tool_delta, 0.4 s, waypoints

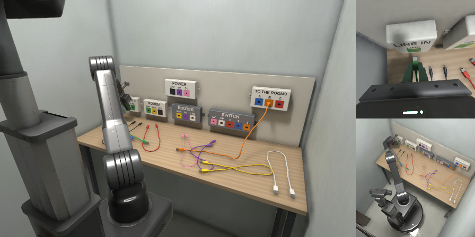R -350 461 1275, 21 88 42, 89 1 -46, 13. Base. Camera 555, -1 39 92, 100 2 0

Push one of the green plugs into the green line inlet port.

R513500506500500500487 B500500500
